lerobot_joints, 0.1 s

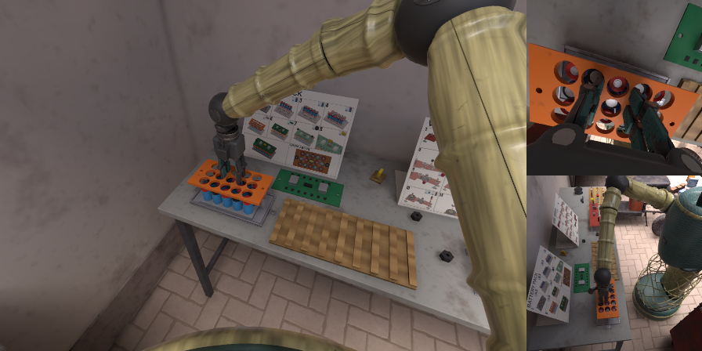R joints 121 -7 50 87 131 55 79, 693 241 116, 1 -1 -100, -17 -99 1, 41. Torso joints 634. Base. Camera 131 18 668, 71 16 -69, 21 -98 0
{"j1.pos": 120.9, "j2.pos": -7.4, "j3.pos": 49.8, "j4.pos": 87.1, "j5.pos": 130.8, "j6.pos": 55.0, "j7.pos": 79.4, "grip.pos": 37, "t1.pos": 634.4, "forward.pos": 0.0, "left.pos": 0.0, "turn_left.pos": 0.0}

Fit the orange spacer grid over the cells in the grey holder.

{"j1.pos": 120.6, "j2.pos": -7.5, "j3.pos": 49.6, "j4.pos": 87.0, "j5.pos": 130.7, "j6.pos": 54.8, "j7.pos": 79.4, "grip.pos": 22, "t1.pos": 634.4, "forward.pos": 0.0, "left.pos": 0.0, "turn_left.pos": 0.0}
